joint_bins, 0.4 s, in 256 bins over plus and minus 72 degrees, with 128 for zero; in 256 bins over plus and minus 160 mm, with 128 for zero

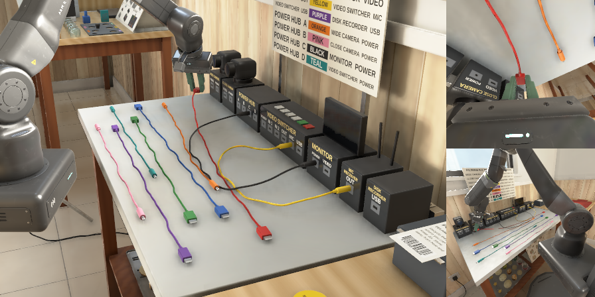R joints -54 48 77 16 34 -34, 450 492 71, 9 40 -91, -97 24 1, 19. Torso joints 430. Camera 549 -1052 534, -1 92 -40, 100 1 0

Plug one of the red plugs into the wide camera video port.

118 131 124 100 130 186 0 128
